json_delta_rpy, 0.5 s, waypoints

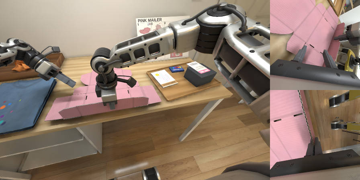R 393 21 866, -3 4 -100, -100 0 3, 3. L 530 191 907, -23 -64 -74, -81 -29 51, 56. Base. Head -13 46. Camera 119 -17 1229, 68 -15 -72, -22 -98 0

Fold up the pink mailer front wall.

{"right": {"position": {"x": -87.8, "y": -4.2, "z": 94.7}, "rotation": {"roll": 5.8, "pitch": 5.9, "yaw": 1.0}, "grip": 0.00}, "left": {"position": {"x": -22.3, "y": 54.2, "z": 40.6}, "rotation": {"roll": 5.7, "pitch": 36.1, "yaw": 24.0}, "grip": 0.58}}
